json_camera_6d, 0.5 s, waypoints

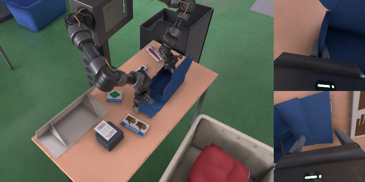R 35 88 1491, 5 57 82, -59 68 -44, 100. L 270 -123 1648, 38 77 52, -60 63 -49, 9. Base. Camera 1252, -1 -62 -78
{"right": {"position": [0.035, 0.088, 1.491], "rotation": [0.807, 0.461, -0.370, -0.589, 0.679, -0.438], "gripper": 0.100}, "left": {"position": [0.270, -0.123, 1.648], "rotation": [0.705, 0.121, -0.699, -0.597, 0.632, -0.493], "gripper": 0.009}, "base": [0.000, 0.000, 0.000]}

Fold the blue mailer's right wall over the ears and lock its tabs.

{"right": {"position": [0.048, 0.063, 1.483], "rotation": [0.806, 0.460, -0.373, -0.584, 0.719, -0.376], "gripper": 0.100}, "left": {"position": [0.270, -0.119, 1.654], "rotation": [0.707, 0.122, -0.696, -0.596, 0.634, -0.494], "gripper": 0.007}, "base": [0.000, 0.000, 0.000]}
